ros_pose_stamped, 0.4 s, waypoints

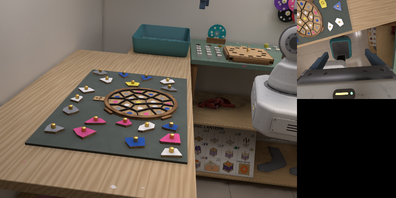R 397 -152 329, 0 0 -100, 0 -100 0, 110. Camera 269 1085 447, 23 -89 -39, -96 -28 7
pose: {position: {x: 0.3968, y: -0.1523, z: 0.3287}, orientation: {x: 1.000, y: 0.000, z: 0.000, w: 0.001}}
gripper: {position: 0.1100}

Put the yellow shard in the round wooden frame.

pose: {position: {x: 0.4023, y: -0.1493, z: 0.3224}, orientation: {x: 1.000, y: 0.000, z: 0.000, w: 0.001}}
gripper: {position: 0.0700}
